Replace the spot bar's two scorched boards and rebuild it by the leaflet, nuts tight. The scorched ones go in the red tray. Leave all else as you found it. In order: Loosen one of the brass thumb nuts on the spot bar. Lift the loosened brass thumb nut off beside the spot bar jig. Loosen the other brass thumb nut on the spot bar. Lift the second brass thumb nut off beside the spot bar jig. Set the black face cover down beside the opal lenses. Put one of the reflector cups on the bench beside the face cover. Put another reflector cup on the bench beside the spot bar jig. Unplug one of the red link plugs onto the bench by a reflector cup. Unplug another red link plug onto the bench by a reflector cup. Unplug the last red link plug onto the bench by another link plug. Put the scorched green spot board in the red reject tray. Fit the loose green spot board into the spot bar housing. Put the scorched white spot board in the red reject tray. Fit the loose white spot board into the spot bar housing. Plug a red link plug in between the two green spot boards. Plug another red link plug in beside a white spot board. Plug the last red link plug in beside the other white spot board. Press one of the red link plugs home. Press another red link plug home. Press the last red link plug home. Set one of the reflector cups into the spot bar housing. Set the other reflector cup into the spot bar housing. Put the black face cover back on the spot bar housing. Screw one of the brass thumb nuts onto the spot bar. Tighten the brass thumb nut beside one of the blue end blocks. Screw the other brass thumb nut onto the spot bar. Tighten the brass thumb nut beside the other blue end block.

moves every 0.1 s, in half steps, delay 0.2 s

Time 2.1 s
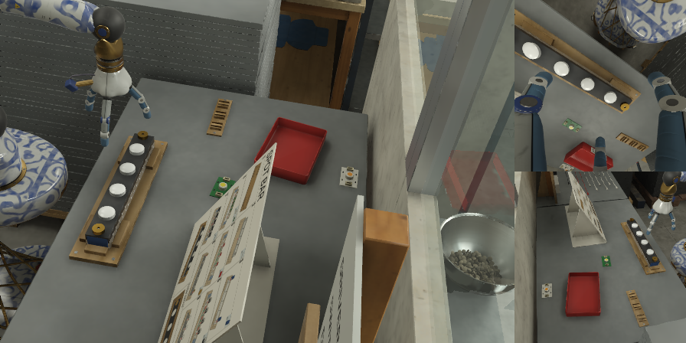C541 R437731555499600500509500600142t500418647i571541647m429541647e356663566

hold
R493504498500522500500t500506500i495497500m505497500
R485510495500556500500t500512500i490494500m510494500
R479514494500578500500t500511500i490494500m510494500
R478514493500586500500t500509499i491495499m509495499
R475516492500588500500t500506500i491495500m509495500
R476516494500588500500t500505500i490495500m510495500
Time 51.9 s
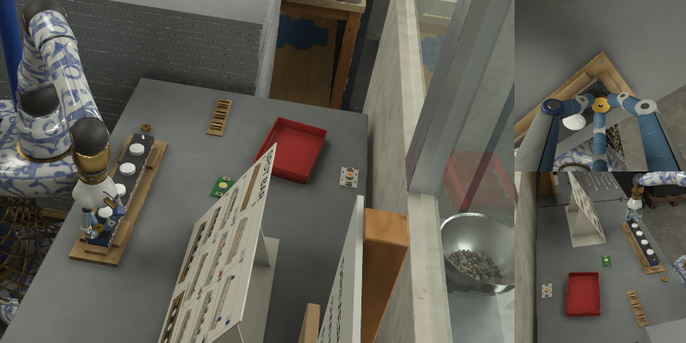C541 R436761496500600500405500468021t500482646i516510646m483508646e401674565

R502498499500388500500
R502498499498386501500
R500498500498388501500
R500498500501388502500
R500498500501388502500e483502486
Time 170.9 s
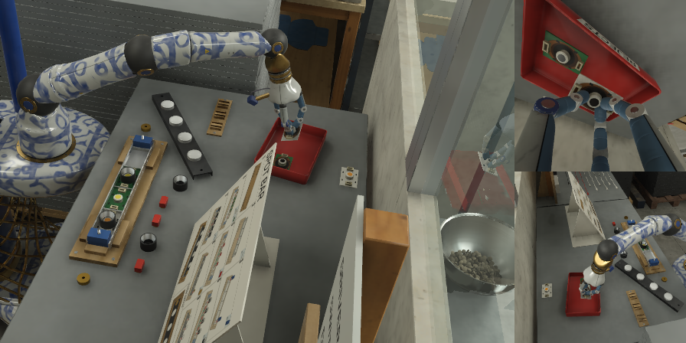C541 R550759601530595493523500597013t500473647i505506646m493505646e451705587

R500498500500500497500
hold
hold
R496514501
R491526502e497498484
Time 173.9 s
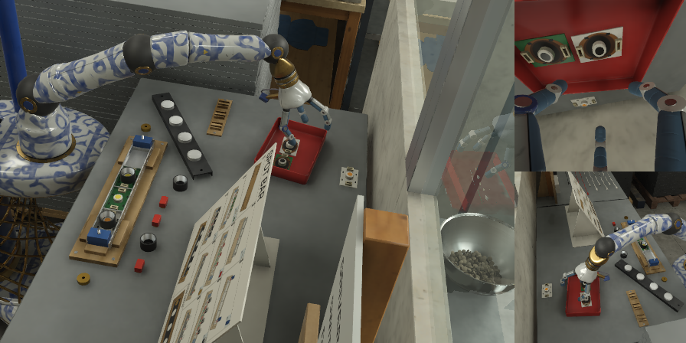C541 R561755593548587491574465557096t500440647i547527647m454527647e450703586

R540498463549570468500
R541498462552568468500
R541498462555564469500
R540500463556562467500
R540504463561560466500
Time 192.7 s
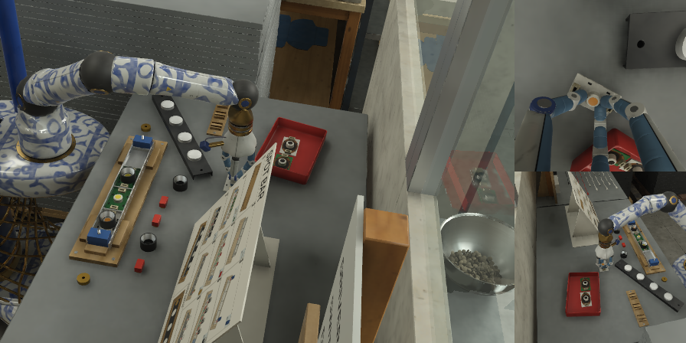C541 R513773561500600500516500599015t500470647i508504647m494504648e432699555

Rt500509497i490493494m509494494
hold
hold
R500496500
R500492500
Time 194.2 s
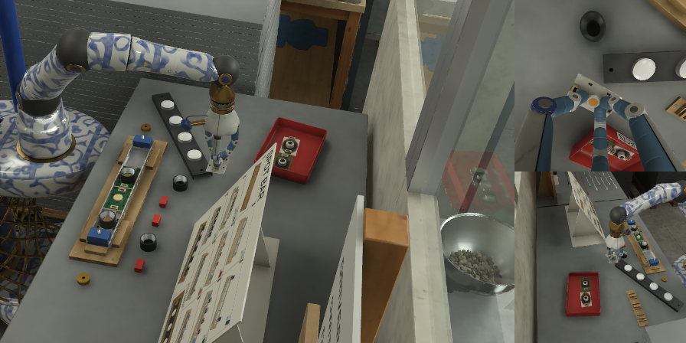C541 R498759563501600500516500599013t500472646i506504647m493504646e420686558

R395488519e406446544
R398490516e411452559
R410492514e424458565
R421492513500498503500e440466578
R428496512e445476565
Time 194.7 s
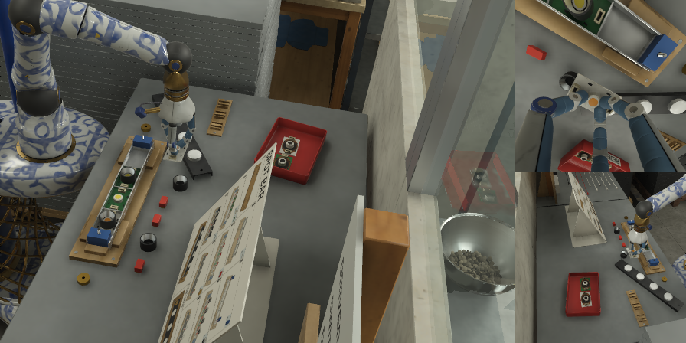C541 R471756568501600500516500599013t500472646i506504647m493504646e394671567

R430502513e439492524
R430504510503500503500e432506479
R441510508e443510470
R460520508
R480528504
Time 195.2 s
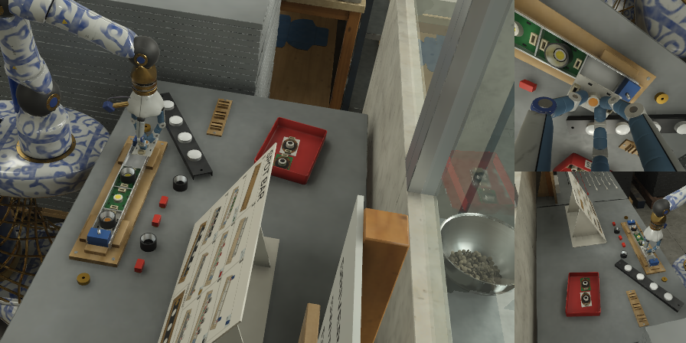C541 R453755571501600500515500599013t500472646i506504647m493504646e376667577

R493530501
R500520500
R500506500
Ri492491493m509495495
hold
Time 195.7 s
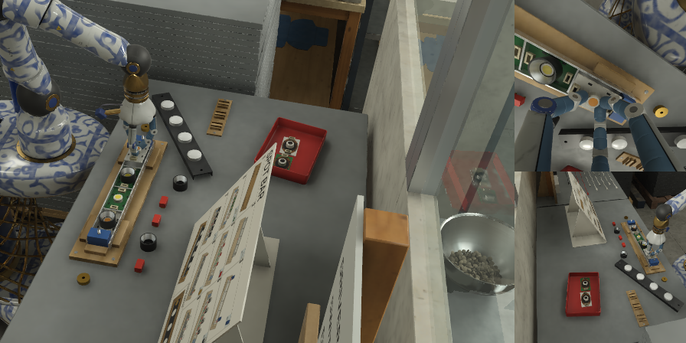C541 R448762572500600500515500599013t500472646i506504647m493504646e373668575

hold
R499502498500498500500
R499506498500496500500
R499510498
R500510500
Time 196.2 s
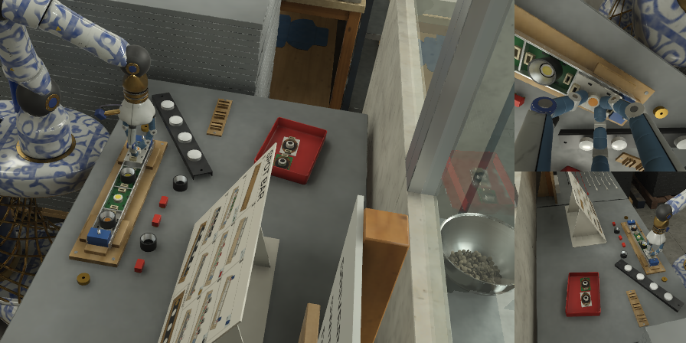C541 R448762572500600500515500599013t500472647i507503646m494504646e373668574

R500508500
R500508500
R500508500
R500508500e505496509
R500510500
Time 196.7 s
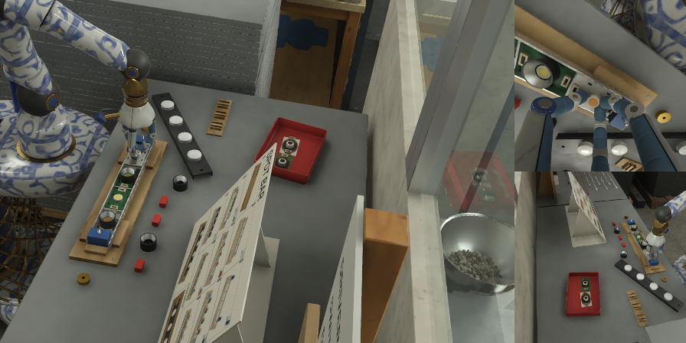C541 R447765571500600500513500599013t500472647i507503646m494504646e374667575

R500498500
Ri493492495
hold
hold
hold
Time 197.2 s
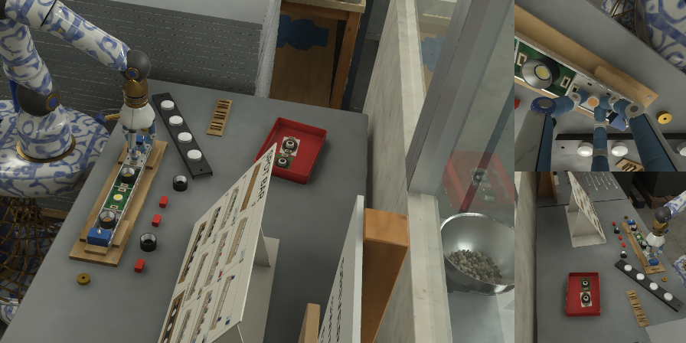C541 R448765571500600500513500599013t500471647i507503646m494503646e375667576

hold
R500492500
R499484498
R499488498
hold
R501498502
hold
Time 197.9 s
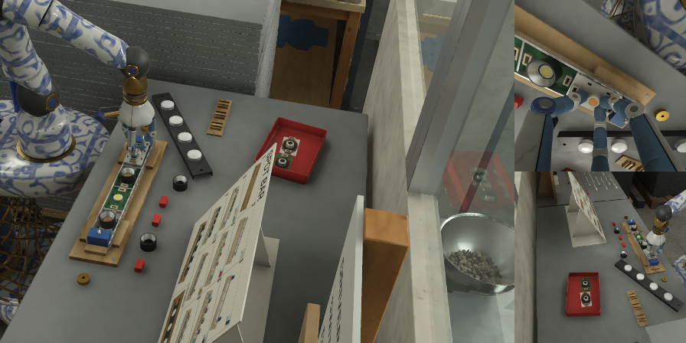C541 R447763571500600500513500599013t500471647i507503646m494504646e373667575

R500500500m507495496
R500504500500502500500
R501506502500504500500
R501508502
R500508500
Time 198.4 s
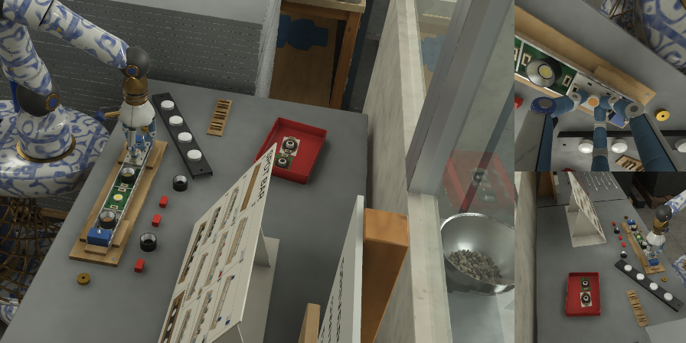C541 R447764571500600500514500599013t500471647i507503646m494503646e374667575

R499508498
R500510500
R500510500
R500498500
hold
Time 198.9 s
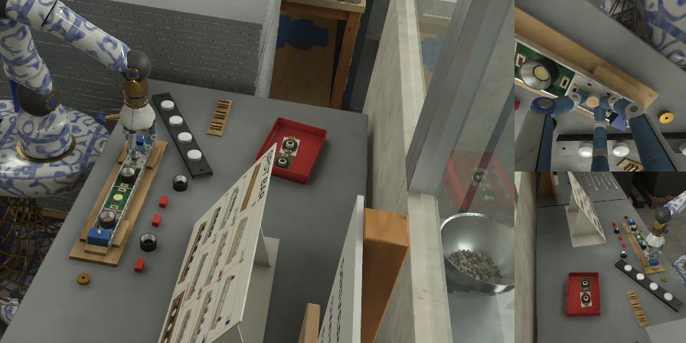C541 R448766571500600500515500599013t500471647i507503646m493503647e375667576

hold
R500500500
hold
hold
R503500500
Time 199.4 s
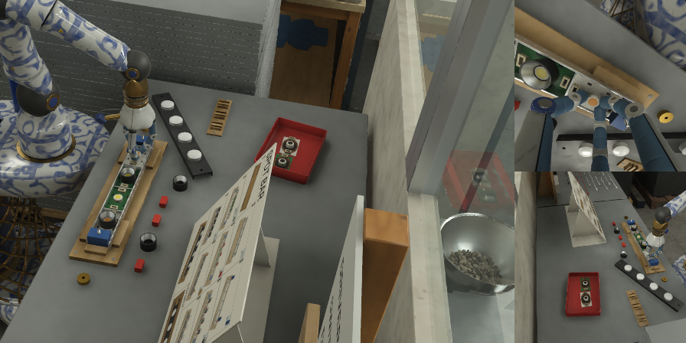C541 R448766571500600500515500599013t500471647i507503646m493503647e375667575

R506502500
R504502502
R501502504
R498502504
R495500504i493492495
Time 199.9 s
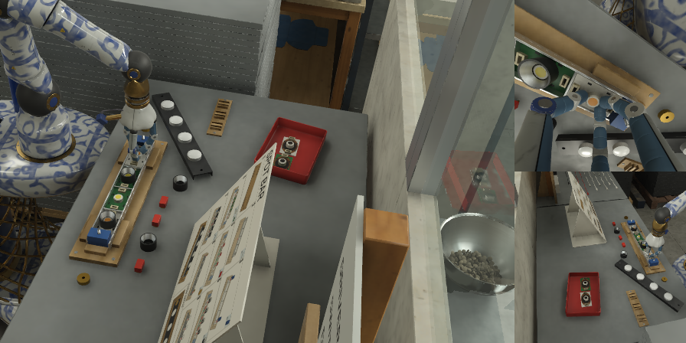C541 R448766572500600500515500599013t500471647i507503646m494503646e376667576

R494500502
R494500500
R495500497
R495500497
R496500495
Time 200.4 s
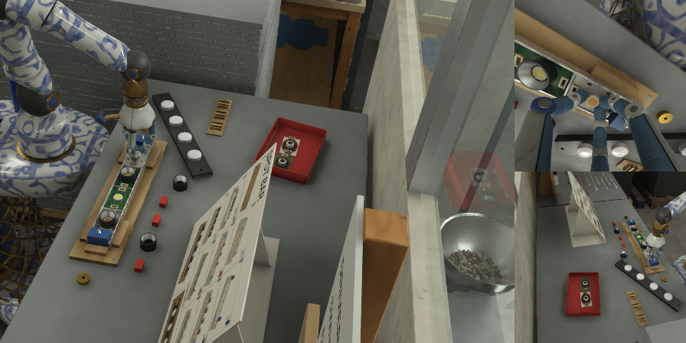C541 R447766572500600500515500599013t500471647i507503646m494503647e375667575

R498500494
R500500494
R503500495
R505500496t500510496
R506500498
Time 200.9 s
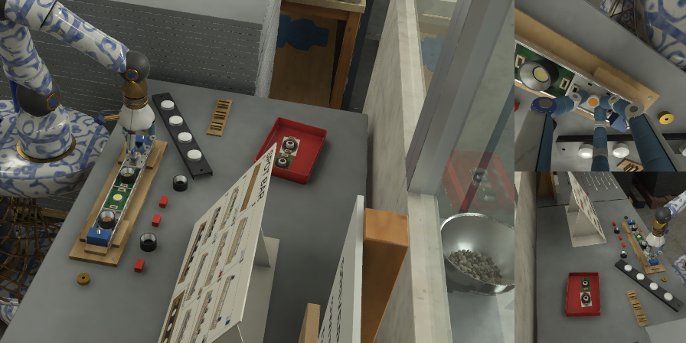C541 R447766571500600501515499599013t500472647i507503647m494504647e375667575

R506500500
R504500502
R500498503
R496498501499500498500
hold
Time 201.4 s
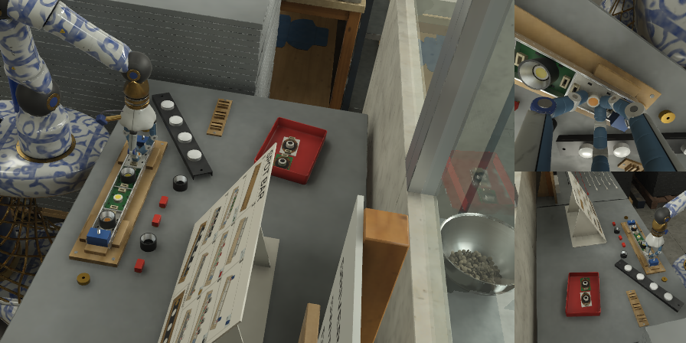C541 R448766571500600500515500599013t500471646i507503647m494504646e376667576

hold
hold
R500502500
R500506500
R500508500
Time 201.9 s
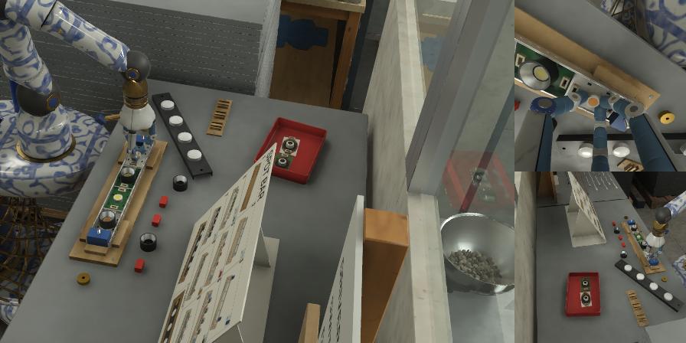C541 R448766571500600500515500599013t500472646i507503647m494504647e375667575

R500508500
R500508500
R500508500
R500506500
R500500500
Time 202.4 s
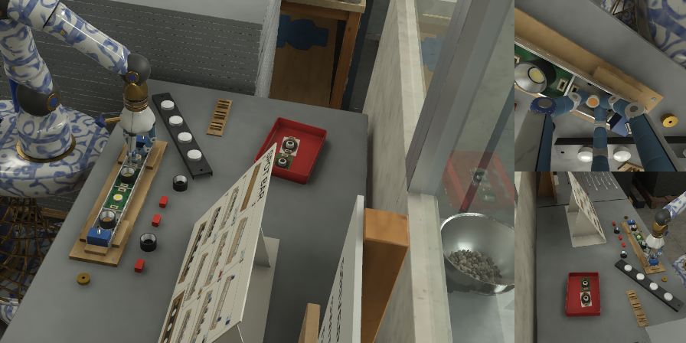C541 R448768571500600500515500599013t500471646i507503646m494503646e376667576

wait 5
Rt500499500i502501500m498501500
hold
Ri502501500m498501500
Ri503501500m498501500
Rm497501500
Ri503500500
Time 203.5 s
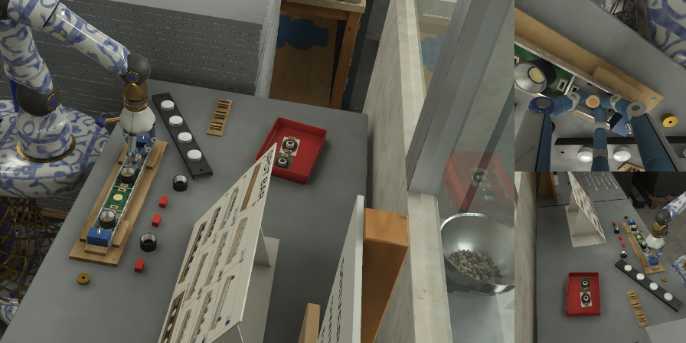C541 R448768571500600500515500599017t500470646i508504646m492505646e376667576

Rt500499500i503501500m497501500
Ri502501500
Rm499501500
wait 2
R497498500
R493496501
R493494501t500499500
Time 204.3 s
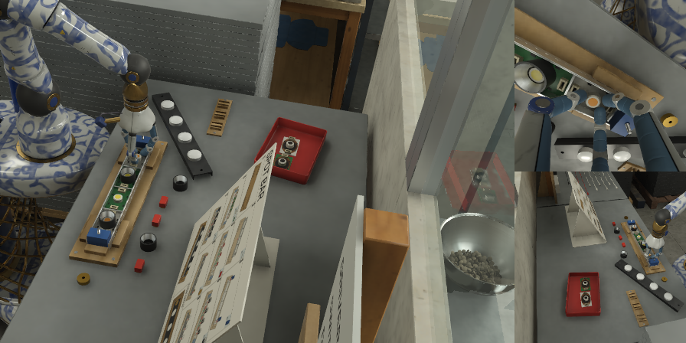C541 R448768571500600500515500599022t500469646i512505646m489506646e376667576

R496494501i500500501
R496490501
R497486500
R497480500
R501478502i500501500
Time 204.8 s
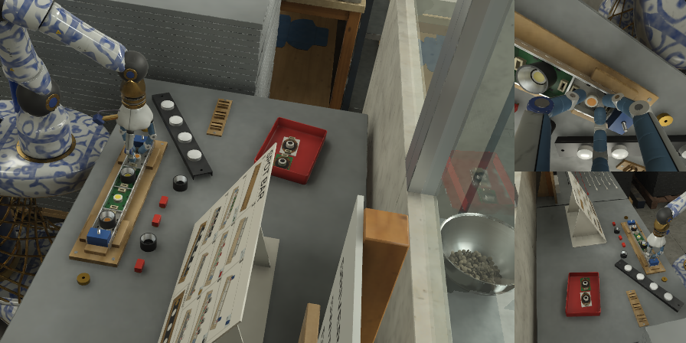C541 R446766572500600500515500599022t500468646i512506647m489506646e373668574

R500486500
hold
hold
R500488497t500506500i511506500m489507500
R503476492
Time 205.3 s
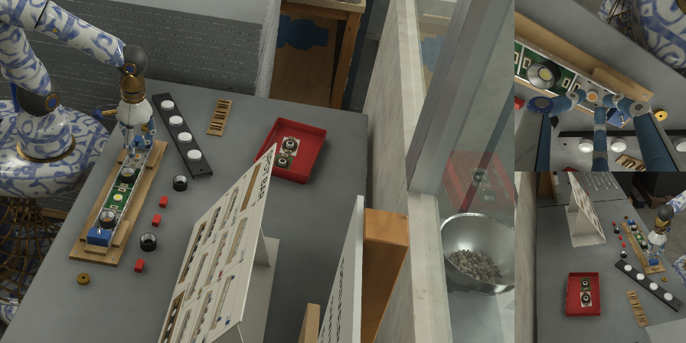C541 R446763572500600500515500599023t500468646i512506647m489506646e371668572

R507478478e503498503
R511486464
R518492447i501501500
R522498434
R527502421
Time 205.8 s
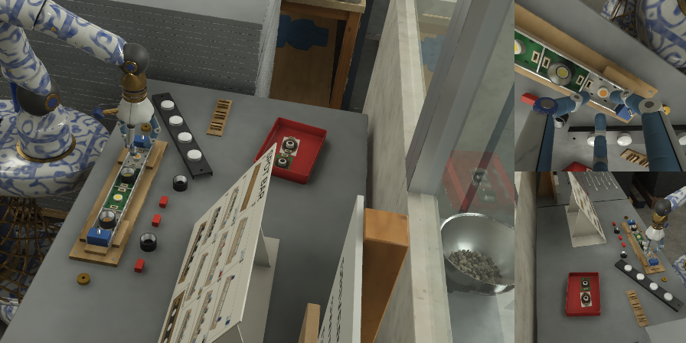C541 R448758566500600500515500599035t500474646i522512647m478513646e371668572

R531502410
R533502403
R531506404
R531508404
R531506407
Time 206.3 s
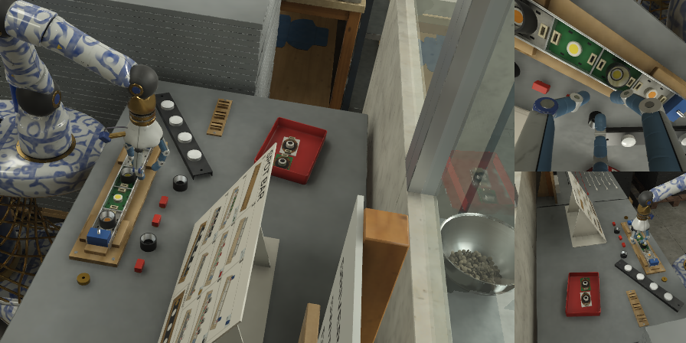C541 R456759543500600501515499599035t500474646i522512647m478513646e380671564

R529508414
R525510425
R520512441
R515514456
R509520474
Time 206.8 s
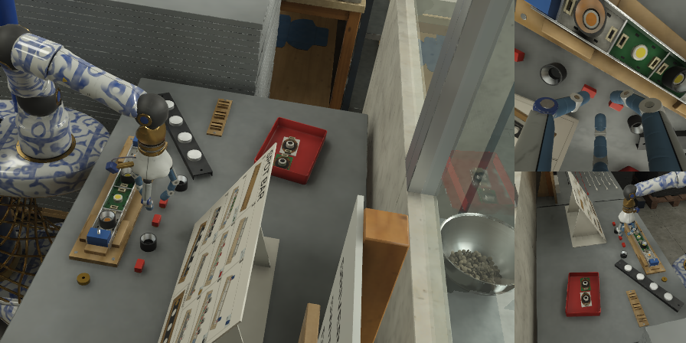C541 R464761520500600501515499599035t500474646i522512647m478513646e388682548

R505524488e503516485
R502514496
hold
R500500500
hold
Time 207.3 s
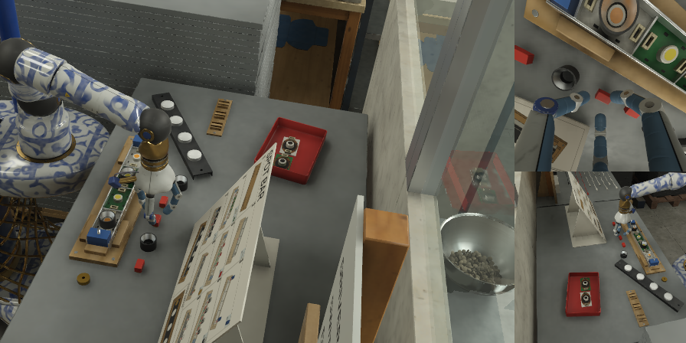C541 R465766515500600500515500599035t500474646i522512647m478513646e391687542

R501502502
R500510503
R501518502
R501524502
R501524502
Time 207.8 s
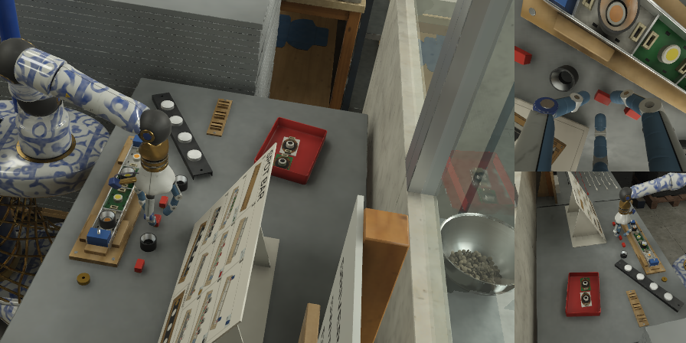C541 R465767515500600500515500599035t500474646i522512647m478513646e391687542

R500518500
R500512500
hold
hold
hold
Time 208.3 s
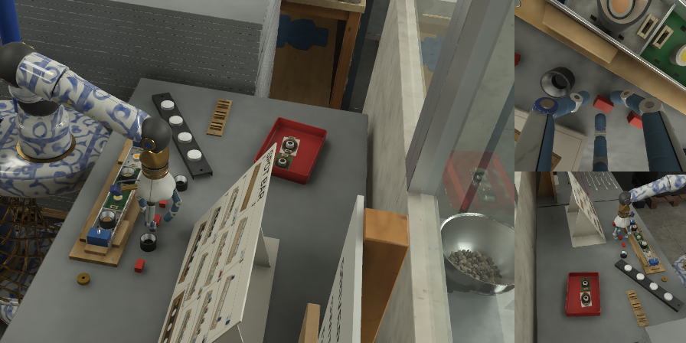C541 R466772516500600500515500599035t500474646i522512647m478513646e391688541

Rt500505500i495497500m504497500
Rt500511500i490494500m509495500
Rt500511500i489494500m510494500
Rt500505500i495497499m508495500
Rt500501500i498499499m501500500
Rt500505497i491495495m507496496
Rt500511494i484492491m514492491
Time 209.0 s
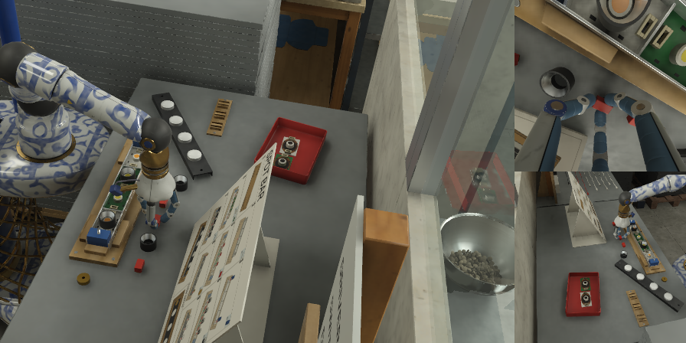C541 R466772516500600500515500599017t500484647i514508648m485509647e391688541

Rt500515492i480489488m519489488
R500492500
R500476500t500513494
R497462503m518491489
R492456507
